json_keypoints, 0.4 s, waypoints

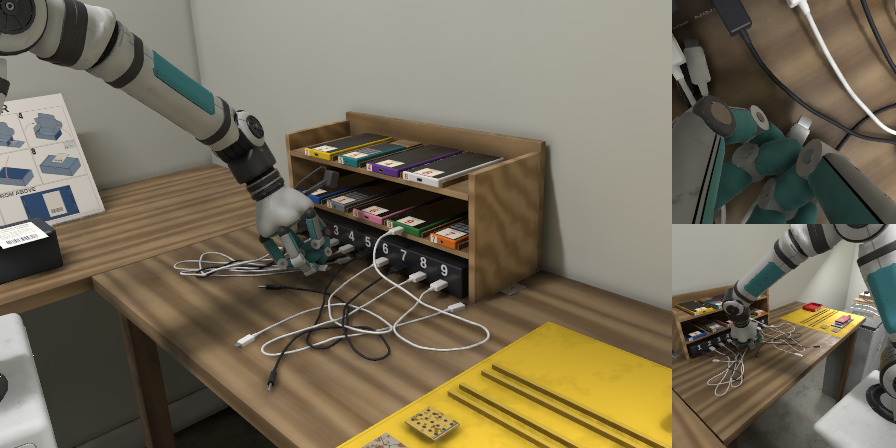R 608 106 17, 32 -32 -89, -91 -35 -20, 12, tips 0 -12 132, -21 7 91, 9 12 131, 14 0 115, 10 -10 116. Base. Camera 165 -793 459, 45 83 -34, 86 -50 -7
{"arm": {"points": [569.7, 144.4, 123.7, 622.5, 111.1, 20.0, 593.6, 100.0, 13.6], "thumb": [0.0, -11.7, 132.5], "index": [-20.7, 6.7, 90.6], "middle": [9.2, 12.2, 131.0], "ring": [14.5, 0.4, 115.3], "little": [10.5, -10.0, 115.9]}, "base": [0.0, 0.0, 0.000]}

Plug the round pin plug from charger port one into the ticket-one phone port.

{"arm": {"points": [540.0, 143.9, 142.1, 574.4, 94.9, 37.6, 554.8, 93.4, 33.8], "thumb": [0.0, -8.2, 129.2], "index": [-19.8, 6.5, 93.0], "middle": [5.5, 7.5, 126.5], "ring": [13.9, -5.2, 110.3], "little": [13.0, -5.1, 111.0]}}
